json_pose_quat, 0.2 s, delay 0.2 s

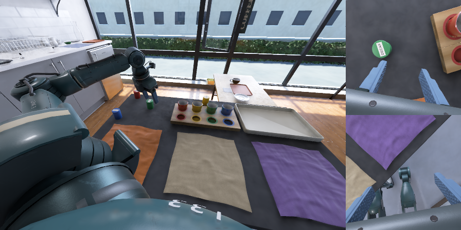R 358 -179 980, 0 0 -100, 0 -100 0, 110. L 393 489 878, 25 2 -97, 6 -100 -1, 61. Base. Head 43 39. Camera 92 58 1191, 57 53 -63, 68 -73 0
{"right": {"position": [0.358, -0.179, 0.980], "rotation": [0.000, -1.000, 0.000, 0.000], "gripper": 0.110}, "left": {"position": [0.393, 0.489, 0.878], "rotation": [0.008, -0.992, -0.031, -0.125], "gripper": 0.061}, "base": [0.000, 0.000, 0.000], "head": [0.751, 0.686]}

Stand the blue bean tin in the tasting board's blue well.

{"right": {"rotation": [0.000, -1.000, 0.001, 0.000]}, "left": {"position": [0.329, 0.538, 0.877], "rotation": [0.008, -0.990, -0.065, -0.124], "gripper": 0.058}}
